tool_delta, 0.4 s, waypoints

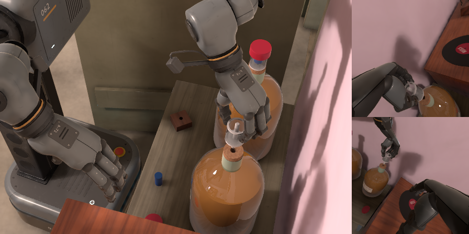R -148 726 429, 0 100 0, 93 0 -36, 96, tips 17 -13 122, 29 106 124, 6 107 125, -18 107 121. L 121 773 553, 0 100 1, -70 -1 71, 31, tips 17 -24 123, 26 -71 125, 6 -71 125, -14 -63 121. Camera 1182, 0 80 60, 100 0 0

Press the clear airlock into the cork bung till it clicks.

R500500500 L499500523501500500485t503473491i499517495m500512496r500500500
